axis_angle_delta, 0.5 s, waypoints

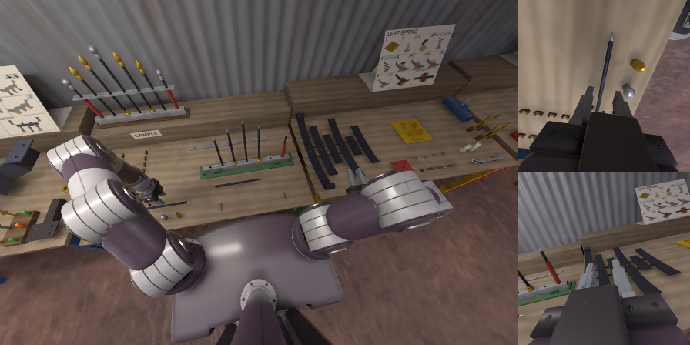R 292 -494 235, 99 -15 0, -15 -99 1, 32. L 393 391 104, 0 0 -100, -100 2 0, 38. Base. Camera 5 -13 907, 48 -9 -87, -19 -98 0

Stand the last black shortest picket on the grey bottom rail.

right position: 0.0 0.0 0.0
left position: 0.1 -0.4 -9.1; rotation: 0.32 0.20 0.93 0.6
base: 0.0 0.0 0.0
